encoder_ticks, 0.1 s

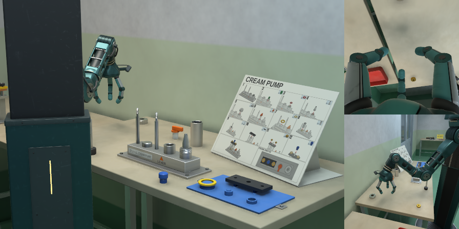R joints 31 30 100 13 -92 165, 511 -233 972, 0 0 -100, -98 19 0, 70, tips 0 -43 153, 37 22 152, -37 22 152. Torso joints 705. Base. Camera -1694 -35 1397, 96 -20 -22, -21 -98 0
2404,2388,3191,2195,1002,3922,70,0,-43,153,37,22,152,-37,22,152,705,0,0,2048

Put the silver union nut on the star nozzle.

2438,2430,3090,2195,1059,3910,70,0,-43,153,38,22,153,-37,22,152,705,0,0,2048
